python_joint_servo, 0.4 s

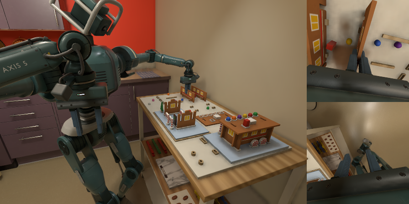R joints 103 77 -78 131 108 -106 -74, 310 -300 223, 0 0 -100, -76 -65 0, 40. L joints 71 92 -80 90 -89 81 -48, 354 574 67, 1 0 -100, -71 -71 0, 7. Torso joints 424. Base. Camera 620 -542 446, -41 83 -38, 90 44 0
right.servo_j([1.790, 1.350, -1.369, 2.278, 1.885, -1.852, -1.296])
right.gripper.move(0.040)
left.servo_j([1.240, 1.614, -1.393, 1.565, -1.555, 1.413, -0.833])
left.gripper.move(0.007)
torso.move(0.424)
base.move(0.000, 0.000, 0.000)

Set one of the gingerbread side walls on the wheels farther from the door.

right.servo_j([1.789, 1.350, -1.369, 2.277, 1.884, -1.852, -1.297])
left.servo_j([1.289, 1.614, -1.303, 1.655, -1.560, 1.550, -0.742])
left.gripper.move(0.004)
